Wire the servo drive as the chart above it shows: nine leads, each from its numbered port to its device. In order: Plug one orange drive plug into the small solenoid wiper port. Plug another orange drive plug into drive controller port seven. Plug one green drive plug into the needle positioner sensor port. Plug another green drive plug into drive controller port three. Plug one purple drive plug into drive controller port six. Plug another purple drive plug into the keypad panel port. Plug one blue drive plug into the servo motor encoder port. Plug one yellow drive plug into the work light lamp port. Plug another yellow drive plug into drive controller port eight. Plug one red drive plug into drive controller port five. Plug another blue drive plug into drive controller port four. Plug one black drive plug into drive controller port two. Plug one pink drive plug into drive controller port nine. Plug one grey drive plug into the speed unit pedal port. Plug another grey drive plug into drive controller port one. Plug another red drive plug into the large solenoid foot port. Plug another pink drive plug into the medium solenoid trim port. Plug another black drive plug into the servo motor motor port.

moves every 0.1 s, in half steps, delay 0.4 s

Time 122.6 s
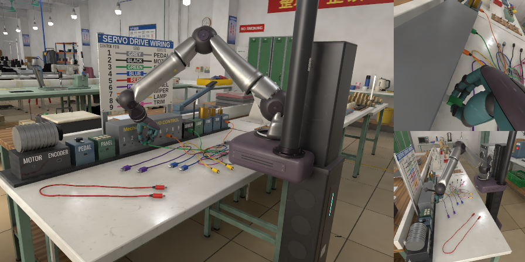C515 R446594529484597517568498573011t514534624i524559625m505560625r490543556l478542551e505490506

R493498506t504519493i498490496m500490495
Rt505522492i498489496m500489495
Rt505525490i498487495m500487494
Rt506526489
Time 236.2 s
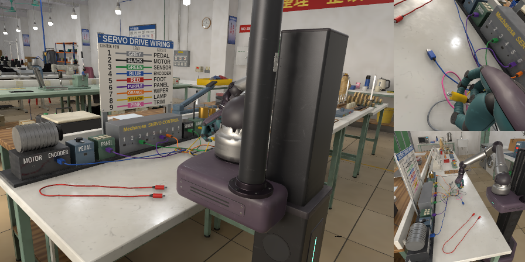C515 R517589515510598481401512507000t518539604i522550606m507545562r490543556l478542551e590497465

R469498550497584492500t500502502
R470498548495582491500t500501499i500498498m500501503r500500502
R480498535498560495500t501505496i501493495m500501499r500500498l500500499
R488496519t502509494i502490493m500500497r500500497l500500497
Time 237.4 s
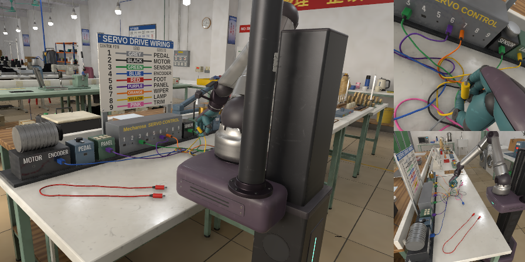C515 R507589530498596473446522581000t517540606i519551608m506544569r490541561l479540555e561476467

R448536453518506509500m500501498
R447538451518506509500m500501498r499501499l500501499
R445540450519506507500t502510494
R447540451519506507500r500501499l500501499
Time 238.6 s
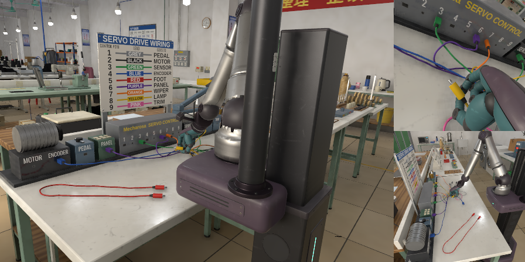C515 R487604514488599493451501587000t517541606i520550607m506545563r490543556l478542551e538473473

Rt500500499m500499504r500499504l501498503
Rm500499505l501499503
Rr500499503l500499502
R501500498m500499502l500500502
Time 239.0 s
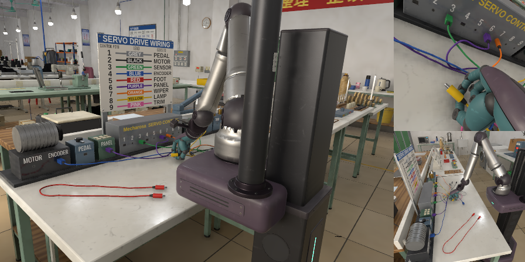C515 R483609512488599493451500587000t517540605i520551608m506546561r490543555l478542550e532476476

hold
Rt501500500i500500499m500500501
Rt500496501i499505500m500500503r500500502l500500502
Rt500489501i498513501m500500505r500499505l501499504
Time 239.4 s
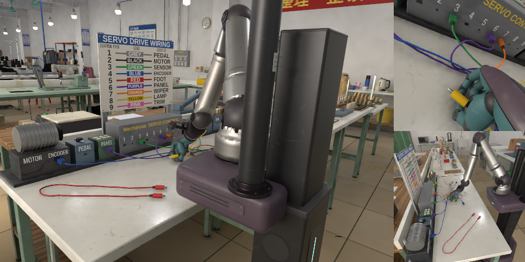C515 R481610511488599493451500587000t517540605i520551607m506544567r490542559l478540553e530477477

Rt500486501i498516501m500500506l500500503
Rt500489501i498512500r500499503l500500502
Rt500495500r500500502l500500501
Rr500500501
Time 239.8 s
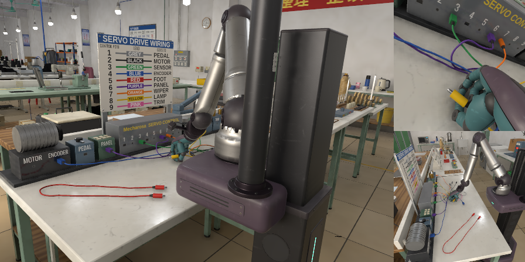C515 R481610511488599493451500587000t517537606i520554607m506544569r490542561l478540555e530477477

hold
Rt500501500i500499500l500499501
hold
R503496499
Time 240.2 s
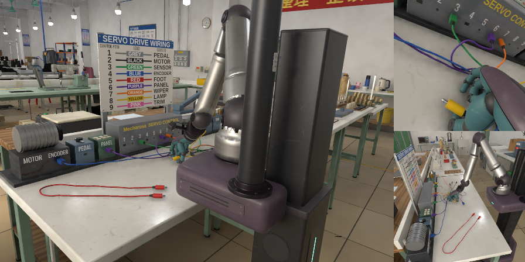C515 R481610511488599493451500587016t517525606i517569608m506544574r490541566l478540558e530477478

R501486498l501500500
R504474500
R511462504
R522458511
R532460517
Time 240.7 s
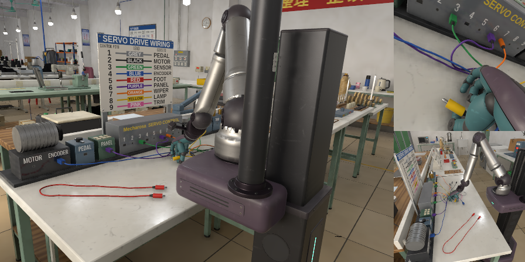C515 R481610511488599493451500587015t517526606i517568608m506544574r490541566l478539559e530477477

R536468519
R527480513
hold
hold
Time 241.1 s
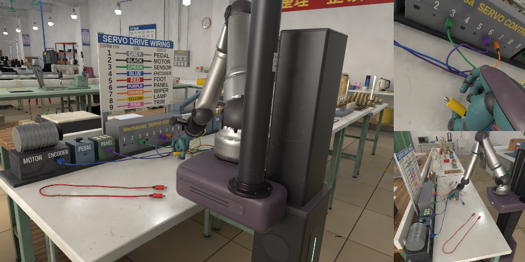C515 R483605512488599493451500587015t517526606i517568608m506544574r490541566l479539559e533473473

hold
hold
R494504500t499492501i499508500
R486510499t497485506i498514506
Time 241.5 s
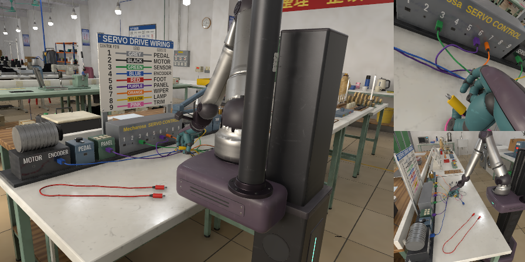C515 R487601514488599493451500587015t517526606i517568608m506544574r490541566l479539559e539471470

R479516498
R477516499t499493504
R477516499t500498501
R478516500
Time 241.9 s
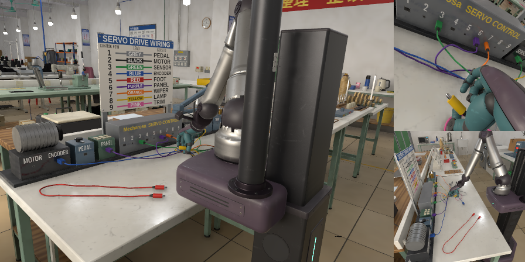C515 R487601514488599493451500587018t517524607i517570608m506544574r490541566l479539559e539472470

R478518500
R478516500
R486512499
hold
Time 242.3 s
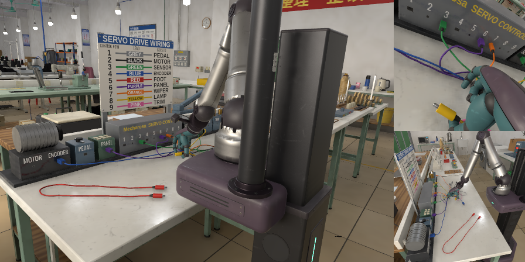C515 R483604514488599493451500587036t515512612i515582613m506544574r490541566l479539559e534473473

hold
hold
hold
hold
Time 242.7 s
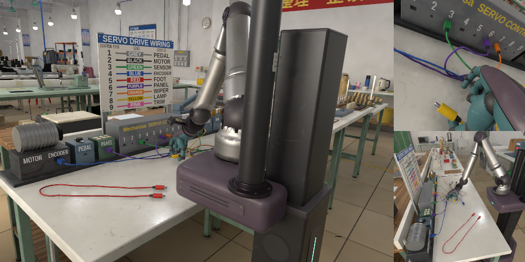C515 R480607514488599493451500587036t515512612i515582613m506544574r490541566l479539559e530475475

hold
hold
R503498499
hold
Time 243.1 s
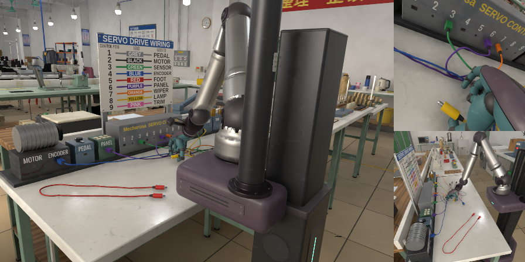C515 R480607514488599493451500587036t515512612i515582613m506544574r490541566l479539559e530475476

hold
hold
R500498500
R502498494
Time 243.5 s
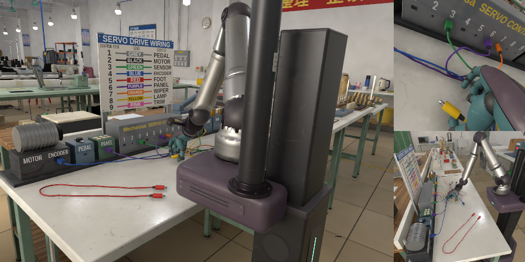C515 R480607514488599493451500587036t515512612i515582613m506544574r490541566l479539559e530475476

R506498485
R510498474
R513498468
R511500472
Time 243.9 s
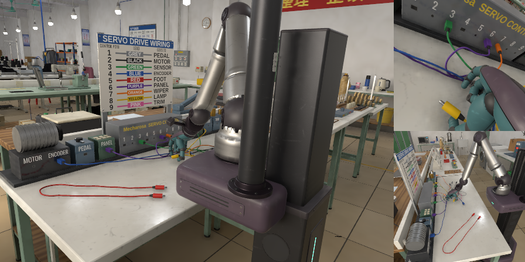C515 R480607514488599493451500587036t515512612i515582613m506544574r490541566l479539559e530475476

R507500481
hold
hold
hold
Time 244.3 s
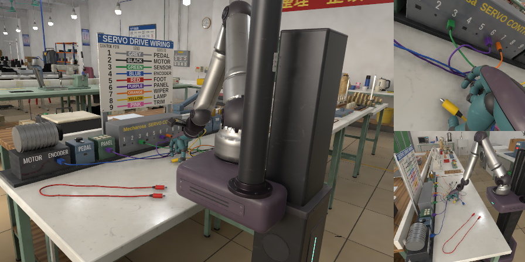C515 R481607510488599493451500587036t515512612i515582613m506544574r490541566l479539559e530474474

hold
R501498496500508500500t502511494i502489494
R503498493500516500500t502512494
R504500489500522500500i501491495
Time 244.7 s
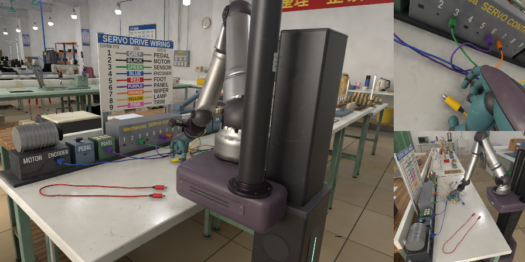C515 R482607509488599493451500587036t515512612i515582613m506544574r490541566l479539559e530474474

R503500488500524500500t500503498i500495499
R504500489500522500500
R504500491500520500500
Rt501502500
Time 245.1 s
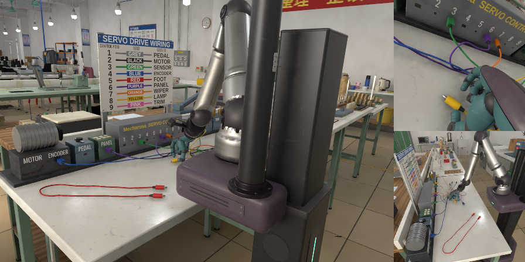C515 R482607508487599494457500590020t517523607i517571608m506544574r490541566l479539559e527473473

Rt500501500i500497499
R501504498t501502500i500499500
R501510498i500497499m500500499
R501516498i500501500m500499500
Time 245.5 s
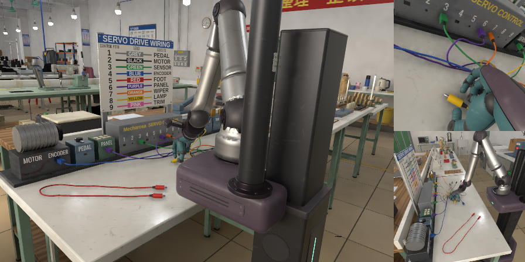C515 R482607507487599495468500595017t516524606i517568608m506544574r490541566l479539559e522472471

R500516500
R500512500m500500501
hold
hold
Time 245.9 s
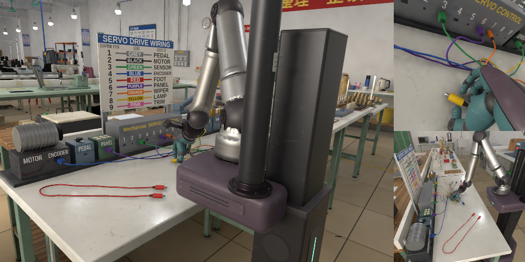C515 R482609507487599496468500595014t517526606i517566607m506544574r490541566l479539559e521473472

Rt500505500i500496500
hold
Ri500496500
Ri500495500
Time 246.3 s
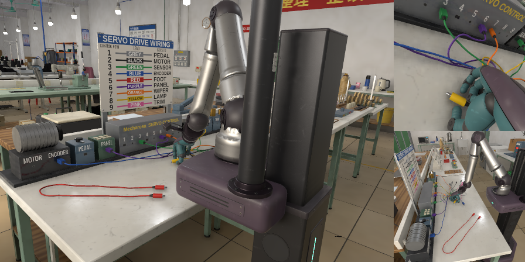C515 R482610507487599496468500595015t517526606i517568607m506543574r490541566l479539559e520475474

Rt500502500
Rt500502500i501495500
Rt500503500i501495500
Rt500503500i501495500
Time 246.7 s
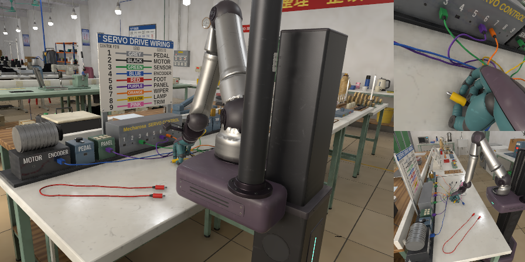C515 R482610507487599496468500595008t517530606i518563608m506543574r490541566l479539559e520475474

Rt500500499i500499499
Rt501504497i501496497m500500498r500500498l500500499
Rt501509495i501492495m500500497r500500497l500500497
Rt501510495i501491495m500500497
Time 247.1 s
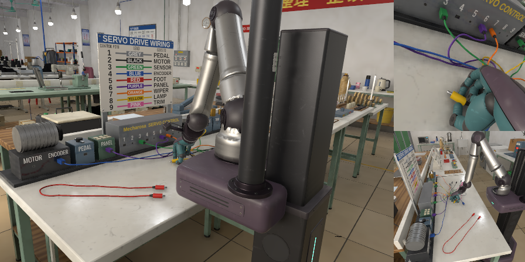C515 R482610507487599496468500595003t517532607i519558608m506543574r490541566l479539559e520475474

Rt501510496i502490496m500500497r500500497l501500497
Rm500500497r500500497
Rm500500497l501501498
Ri501490494m500500497r500500497l500500498
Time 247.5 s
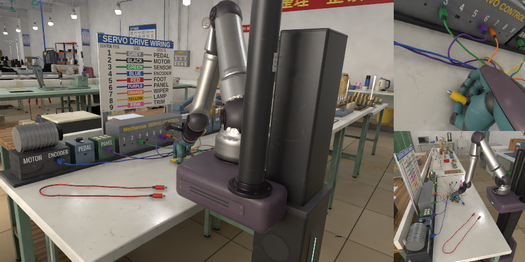C515 R482610507487599496468500595002t518534605i519557607m506544572r490541564l479539557e520475474

hold
Ri500490494m500500497r500501497l500500498
hold
Rm500500497
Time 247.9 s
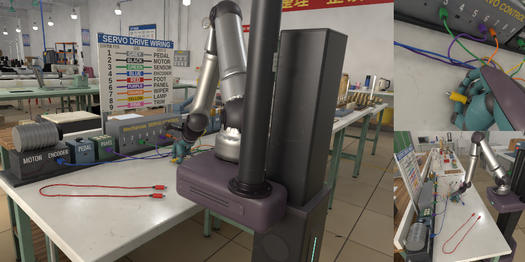C515 R482610507487599496468500595001t518535605i521557608m506544568r490540561l479540555e520475474

Rm500501498r499501499l500501499
Rt501505498i500495497m500500499r500500499
Rt500500499i501500500m500500502r500500501l500500501
Rt500498500i500502500r500500501l500499501
